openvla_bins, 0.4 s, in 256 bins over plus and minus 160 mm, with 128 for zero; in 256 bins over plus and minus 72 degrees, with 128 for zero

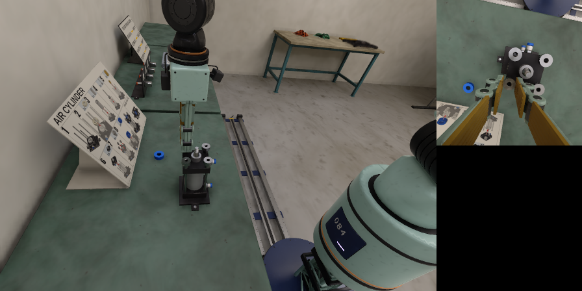R -96 -12 612, -12 75 65, 19 66 -73, 25. Camera 1433, 12 -76 -64

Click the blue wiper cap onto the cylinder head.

128 128 128 128 128 128 58
